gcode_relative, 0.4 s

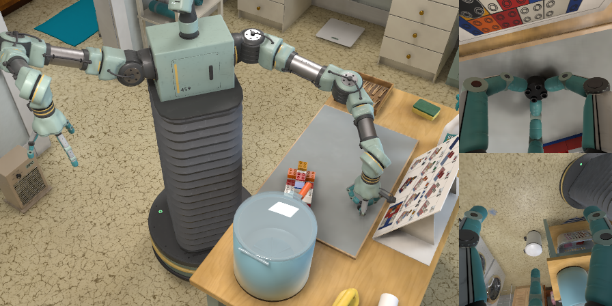R 321 -477 339, 0 0 -100, 0 100 0, 142, tips 0 -82 147, 71 41 147, -71 41 147. L 572 454 22, 0 0 -100, 86 -51 0, 27, tips 0 23 132, 19 -10 132, -18 -10 132. Base. Camera 1474 -262 1426, -66 18 -73, 28 96 -1

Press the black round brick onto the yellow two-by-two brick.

T2 G91 G1 X-3.1 Y-2.7 Z11.6 A0.0 B0.0 C0.0 S11.8
